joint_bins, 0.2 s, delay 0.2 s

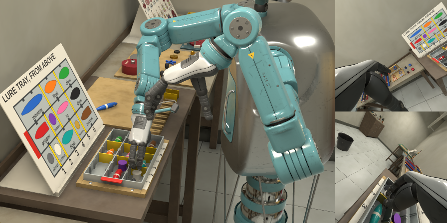R joints 85 10 -103 99 54 -38 26, 400 129 46, 4 9 -100, 22 97 10, 9, tips 15 35 124, 21 58 126, 4 59 125. L joints -4 77 75 118 95 -115 18, 309 475 389, 0 0 -100, -100 0 0, 96, tips 15 12 123, 21 -106 124, 4 -106 125. Torso joints 260. Base. Camera 352 1483 900, -2 -89 -45, -100 -1 5

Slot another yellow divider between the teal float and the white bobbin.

132 129 129 131 130 126 130 33 128 128 128 128 128 128 128 128 128 128 128 128 128 128 128 128 255 128 128 128 128 128 128 128 128 128 128 128 128 128
